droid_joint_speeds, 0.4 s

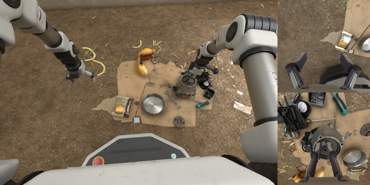R joints 97 14 66 -3 -30 103, 614 -378 151, 0 0 -100, -91 42 0, 16. L joints 119 0 96 0 -22 0, 563 248 271, 0 0 -100, 0 -100 0, 96. Torso joints 105. Camera 120 -6 900, 49 -4 -87, -8 -100 0

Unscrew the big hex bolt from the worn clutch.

[0.02, 0.01, 0.07, -0.03, 0.05, -1.79, 0.90, 0.00, 0.00, 0.00, 0.00, 0.00, 0.00, 0.00, 0.000]
